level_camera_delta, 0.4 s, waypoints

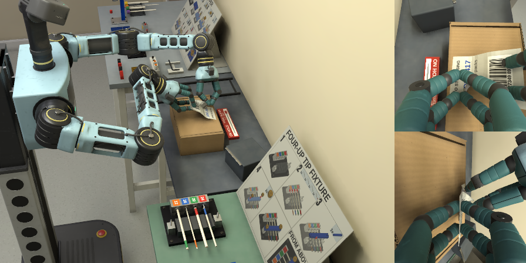R -3 1017 1440, 79 60 16, 59 -80 12, 0, tips 19 -5 131, 19 7 130, -19 6 130, -19 -6 130. L 64 1029 1470, 11 85 -51, -98 0 -20, 0, tips 18 4 130, 19 -7 131, -19 -7 131, -19 5 131. Base. Camera 1157, 1 62 78, 100 -2 0

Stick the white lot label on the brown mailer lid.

R489525499499499506500t500498500i500502499m500501500r500499500 L498526481499500500501t500492497i500512494m500512494r500488494 B500500500
